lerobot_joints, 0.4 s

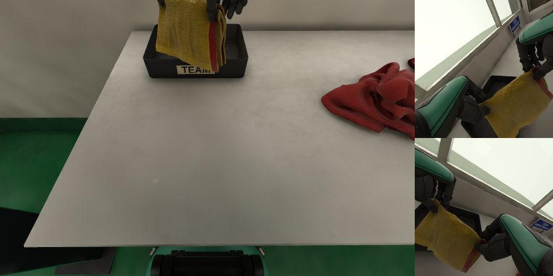R joints 147 21 -111 100 -107 79 -76, 605 -22 1011, 28 3 -96, 89 -37 25, 4, tips 22 32 125, 22 53 126, 4 49 125, -13 47 121, -28 49 110. L joints 107 38 -67 75 95 -61 -3, 686 97 1010, 10 -27 -96, -74 63 -25, 5, tips 11 -33 124, 22 -52 126, 3 -54 127, -13 -50 123, -28 -49 109. Torso joints 131. Base. Head 0 41. Camera 202 0 1149, 54 0 -84, 0 -100 0
{"right_j1.pos": 146.6, "right_j2.pos": 20.7, "right_j3.pos": -111.2, "right_j4.pos": 100.2, "right_j5.pos": -106.6, "right_j6.pos": 79.2, "right_j7.pos": -76.3, "right_grip.pos": 4, "right_thumb_x.pos": 21.6, "right_thumb_y.pos": 32.0, "right_thumb_z.pos": 124.8, "right_index_x.pos": 21.6, "right_index_y.pos": 52.7, "right_index_z.pos": 126.4, "right_middle_x.pos": 3.5, "right_middle_y.pos": 49.3, "right_middle_z.pos": 124.9, "right_ring_x.pos": -12.5, "right_ring_y.pos": 47.0, "right_ring_z.pos": 121.4, "right_little_x.pos": -28.0, "right_little_y.pos": 49.4, "right_little_z.pos": 109.6, "left_j1.pos": 106.7, "left_j2.pos": 38.2, "left_j3.pos": -67.1, "left_j4.pos": 75.5, "left_j5.pos": 95.1, "left_j6.pos": -61.4, "left_j7.pos": -3.1, "left_grip.pos": 5, "left_thumb_x.pos": 11.4, "left_thumb_y.pos": -33.3, "left_thumb_z.pos": 124.4, "left_index_x.pos": 21.5, "left_index_y.pos": -52.2, "left_index_z.pos": 126.2, "left_middle_x.pos": 2.9, "left_middle_y.pos": -54.3, "left_middle_z.pos": 127.1, "left_ring_x.pos": -13.1, "left_ring_y.pos": -49.8, "left_ring_z.pos": 123.1, "left_little_x.pos": -28.0, "left_little_y.pos": -49.2, "left_little_z.pos": 109.5, "t1.pos": 130.8, "forward.pos": 0.0, "left.pos": 0.0, "turn_left.pos": 0.0, "pan.pos": 0.0, "tilt.pos": 41.1}

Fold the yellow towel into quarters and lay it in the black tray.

{"right_j1.pos": 143.1, "right_j2.pos": 23.5, "right_j3.pos": -112.5, "right_j4.pos": 94.9, "right_j5.pos": -111.7, "right_j6.pos": 67.2, "right_j7.pos": -87.8, "right_grip.pos": 0, "right_thumb_x.pos": 19.7, "right_thumb_y.pos": 70.5, "right_thumb_z.pos": 106.8, "right_index_x.pos": 18.6, "right_index_y.pos": 27.6, "right_index_z.pos": 114.3, "right_middle_x.pos": 4.6, "right_middle_y.pos": 40.6, "right_middle_z.pos": 120.1, "right_ring_x.pos": -12.3, "right_ring_y.pos": 47.5, "right_ring_z.pos": 121.9, "right_little_x.pos": -27.9, "right_little_y.pos": 49.3, "right_little_z.pos": 109.6, "left_j1.pos": 108.2, "left_j2.pos": 38.5, "left_j3.pos": -70.6, "left_j4.pos": 76.3, "left_j5.pos": 86.6, "left_j6.pos": -55.7, "left_j7.pos": 9.0, "left_grip.pos": 0, "left_thumb_x.pos": 19.7, "left_thumb_y.pos": -71.7, "left_thumb_z.pos": 106.5, "left_index_x.pos": 18.9, "left_index_y.pos": -29.6, "left_index_z.pos": 115.5, "left_middle_x.pos": 4.6, "left_middle_y.pos": -40.5, "left_middle_z.pos": 119.6, "left_ring_x.pos": -12.3, "left_ring_y.pos": -47.5, "left_ring_z.pos": 121.8, "left_little_x.pos": -27.9, "left_little_y.pos": -49.5, "left_little_z.pos": 109.5, "t1.pos": 131.0, "forward.pos": 0.0, "left.pos": 0.0, "turn_left.pos": 0.0, "pan.pos": 0.0, "tilt.pos": 41.1}
